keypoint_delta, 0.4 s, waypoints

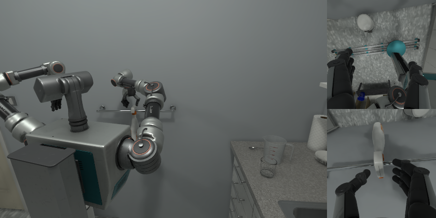R -247 388 1291, 2 93 36, -99 -3 14, 52, tips 0 -36 145, 23 34 146, 0 34 147, -23 34 147. L -587 321 1033, 0 100 0, 94 0 -33, 126, tips 0 76 145, 23 -74 147, 0 -74 147, -23 -74 147. Base. Camera 722, -1 32 95, 100 4 0

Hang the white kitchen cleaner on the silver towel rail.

R494443442504501499495501500t500500500i500500500m500500500r500500500 L500500500 B500500500
